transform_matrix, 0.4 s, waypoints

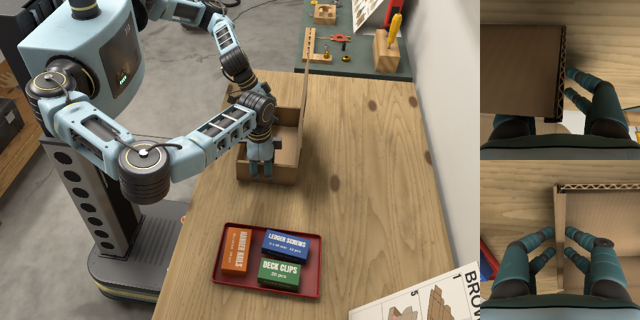R 500 -110 897, 10 4 -99, -3 100 3, 14, tips 19 -16 131, 19 14 131, -19 14 131, -19 -15 131. L 491 129 876, 51 -6 -86, 1 100 -6, 12, tips 19 15 130, 19 -13 130, -19 -13 129, -19 15 130. Base. Camera 575 -799 1675, -14 67 -73, 98 18 -2
right matrix: -0.994 -0.030 0.103 0.500 -0.026 0.999 0.036 -0.110 -0.104 0.033 -0.994 0.897; gripper: 0.014; thumb: 0.019 -0.016 0.131; index: 0.019 0.014 0.131; middle: -0.019 0.014 0.131; ring: -0.019 -0.015 0.131
left matrix: -0.858 0.007 0.514 0.491 -0.026 0.998 -0.056 0.129 -0.514 -0.061 -0.856 0.876; gripper: 0.012; thumb: 0.019 0.015 0.130; index: 0.019 -0.013 0.130; middle: -0.019 -0.013 0.129; ring: -0.019 0.015 0.130
base: 0.000 0.000 0.000

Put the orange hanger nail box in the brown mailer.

right matrix: -0.994 -0.030 0.102 0.500 -0.026 0.999 0.036 -0.110 -0.103 0.033 -0.994 0.905; gripper: 0.037; thumb: 0.019 -0.029 0.131; index: 0.019 0.030 0.131; middle: -0.019 0.030 0.131; ring: -0.019 -0.030 0.131
left matrix: -0.857 0.007 0.515 0.491 -0.026 0.998 -0.056 0.129 -0.514 -0.061 -0.856 0.883; gripper: 0.030; thumb: 0.019 0.025 0.131; index: 0.019 -0.024 0.131; middle: -0.019 -0.024 0.131; ring: -0.019 0.025 0.131
